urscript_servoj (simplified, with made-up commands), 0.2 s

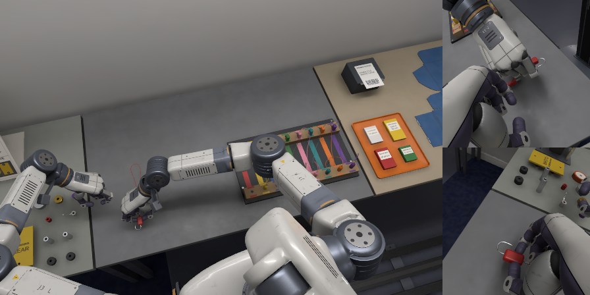R joints 67 -4 -93 72 91 -49 -7, 401 234 849, -31 1 -95, 13 99 -4, 4, tips 18 33 106, 18 60 108, 6 44 66, -10 41 59, -21 40 54. L joints 92 56 -116 75 136 -81 -87, 475 341 906, -29 7 -95, 16 99 3, 9, tips 18 -30 107, 17 -65 108, 6 -43 74, -10 -40 66, -21 -39 60. Torso joints 713. Base. Camera 44 86 1936, 43 -16 -89, -34 -94 0
right: servoj([1.1751, -0.0744, -1.6185, 1.2643, 1.5830, -0.8579, -0.1248])
right: rq_move(244)
right: set_thumb([0.018, 0.033, 0.106])
right: set_index([0.018, 0.060, 0.108])
right: set_middle([0.006, 0.044, 0.066])
right: set_ring([-0.010, 0.041, 0.059])
right: set_little([-0.021, 0.040, 0.054])
left: servoj([1.6083, 0.9763, -2.0248, 1.3122, 2.3734, -1.4086, -1.5122])
left: rq_move(231)
left: set_thumb([0.018, -0.030, 0.107])
left: set_index([0.017, -0.065, 0.108])
left: set_middle([0.006, -0.043, 0.074])
left: set_ring([-0.010, -0.040, 0.066])
left: set_little([-0.021, -0.039, 0.060])
set_torso([0.713])
set_base([0.000, 0.000, 0.0000])

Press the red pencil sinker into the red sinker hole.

right: servoj([1.2858, -0.0050, -1.6409, 1.3952, 1.4924, -0.9017, 0.0815])
right: rq_move(254)
right: set_thumb([0.018, 0.035, 0.105])
right: set_index([0.019, 0.055, 0.106])
right: set_ring([-0.010, 0.042, 0.058])
right: set_little([-0.021, 0.041, 0.053])
left: servoj([1.5953, 0.9567, -2.0201, 1.3224, 2.3715, -1.3891, -1.4883])
left: rq_move(230)
left: set_index([0.017, -0.064, 0.108])
left: set_little([-0.022, -0.039, 0.060])
set_base([0.000, 0.000, -0.0002])
